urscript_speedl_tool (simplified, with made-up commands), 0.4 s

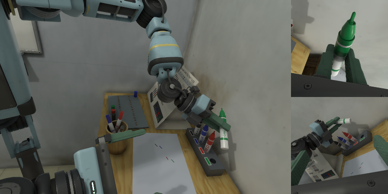R 29 258 196, 85 10 52, 34 65 -68, 110. L 279 299 379, 86 37 -34, 14 -82 -55, 20. Base. Camera 503, 5 49 87, 99 -11 0

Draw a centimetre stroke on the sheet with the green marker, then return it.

right: speedl(in_tool([0.000, 0.000, 0.000, 0.00, 0.00, 0.00]), a=5)
right: rq_move(0)
left: speedl(in_tool([-0.006, -0.059, 0.060, 0.22, 0.10, 1.73]), a=5)
left: rq_move(215)
set_base([0.000, 0.000, 0.000])
